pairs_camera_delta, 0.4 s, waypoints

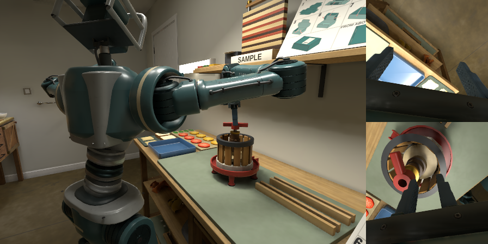R 224 -4 828, 14 95 29, -22 31 -93, 32. L -378 -99 1064, 2 98 20, -82 -9 56, 110. Base. Camera 461, -2 -98 -20

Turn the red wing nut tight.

R: position x=-22 y=+19 z=+17 rotation rx=+1.6 ry=-0.9 rz=-3.5 grip=-31 | L: position x=+0 y=+0 z=+0 | base forward=+0 left=+0 turn_left=+0.0
